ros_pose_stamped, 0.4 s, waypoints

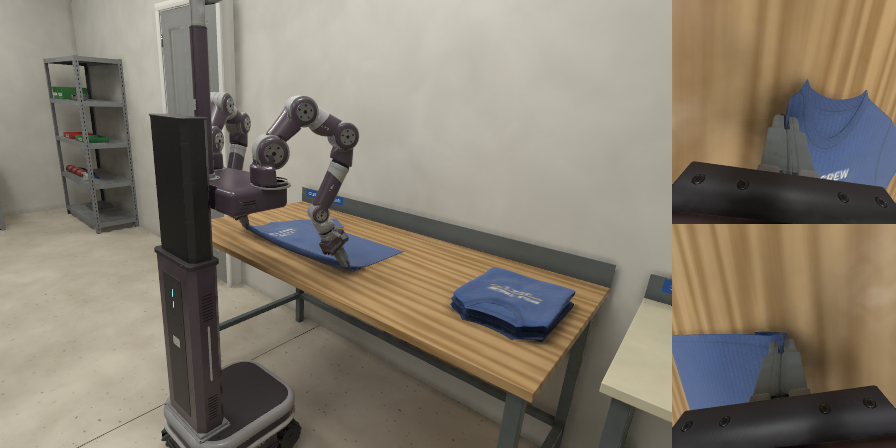R 302 -313 42, 43 -22 -88, -90 -4 -43, 4. L 309 310 41, 44 20 -88, 90 -5 43, 4. Base. Camera -765 -1225 617, 71 64 -29, 68 -73 4
right_pose: {position: {x: 0.3021, y: -0.3131, z: 0.0424}, orientation: {x: -0.683, y: 0.687, z: -0.235, w: 0.076}}
right_gripper: {position: 0.0041}
left_pose: {position: {x: 0.3092, y: 0.3099, z: 0.0409}, orientation: {x: 0.687, y: 0.683, z: 0.233, w: 0.084}}
left_gripper: {position: 0.0038}
base: {forward: 0.0000, left: 0.0000, turn_left: 0.000}

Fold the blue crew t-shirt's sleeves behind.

right_pose: {position: {x: 0.2859, y: -0.3129, z: 0.0279}, orientation: {x: -0.680, y: 0.687, z: -0.245, w: 0.071}}
right_gripper: {position: 0.0000}
left_pose: {position: {x: 0.2921, y: 0.3093, z: 0.0264}, orientation: {x: 0.685, y: 0.683, z: 0.242, w: 0.079}}
left_gripper: {position: 0.0003}
base: {forward: 0.0000, left: -0.0001, turn_left: 0.000}
